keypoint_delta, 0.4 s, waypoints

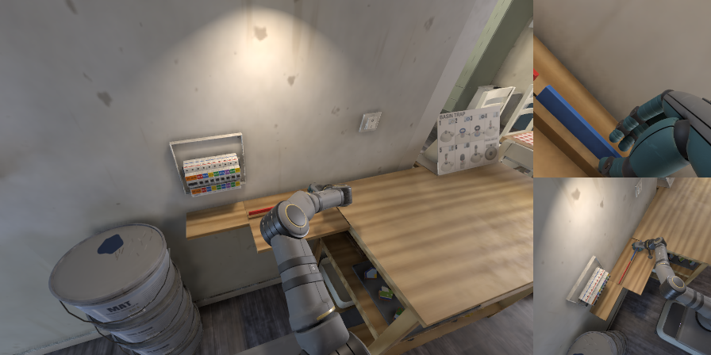R 191 642 667, -7 96 27, -28 -28 92, 17, tips 13 24 105, 17 54 106, 3 54 105. Base. Head -17 38. Camera 1527, 0 62 78, 100 0 0

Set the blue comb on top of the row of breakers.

R500504500498498508502502494t500504500i500494500m500496500 E501500
